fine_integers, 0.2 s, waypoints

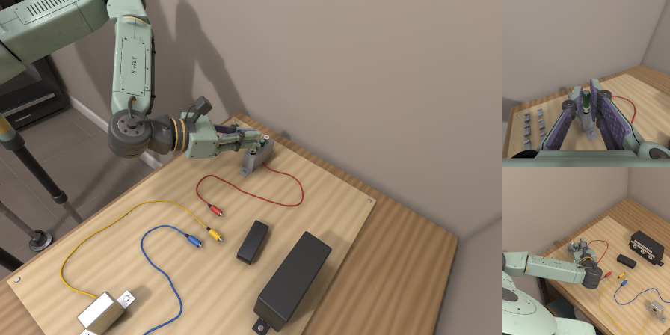R 794 -50 112, 91 31 -28, 32 -95 0, 13. Base. Camera 733 -494 530, 11 64 -76, 99 -6 9
79394,-5047,11192,-23361,-3919,-17512,1296,0,0,0

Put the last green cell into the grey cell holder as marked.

79494,-5056,10892,-23357,-3917,-17509,755,9,9,-1
